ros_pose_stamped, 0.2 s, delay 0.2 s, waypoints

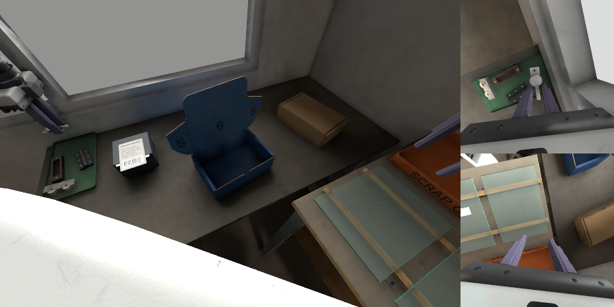R 475 -330 976, 4 9 -99, 93 35 7, 59. L 379 717 850, 0 0 -100, 87 49 0, 23. Base. Head 17 53. Camera 141 22 1271, 58 18 -80, 30 -96 0
right_pose: {position: {x: 0.4754, y: -0.3303, z: 0.9757}, orientation: {x: -0.568, y: -0.821, z: -0.050, w: 0.010}}
right_gripper: {position: 0.0592}
left_pose: {position: {x: 0.3790, y: 0.7166, z: 0.8504}, orientation: {x: 0.506, y: 0.863, z: 0.001, w: 0.001}}
left_gripper: {position: 0.0231}
base: {forward: 0.0000, left: 0.0000, turn_left: 0.000}
head: {pan: 0.300, tilt: 0.921}

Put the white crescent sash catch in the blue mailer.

right_pose: {position: {x: 0.4742, y: -0.3308, z: 0.9753}, orientation: {x: -0.568, y: -0.821, z: -0.050, w: 0.010}}
left_pose: {position: {x: 0.3783, y: 0.6850, z: 0.8604}, orientation: {x: 0.508, y: 0.861, z: 0.001, w: -0.001}}
left_gripper: {position: 0.0000}
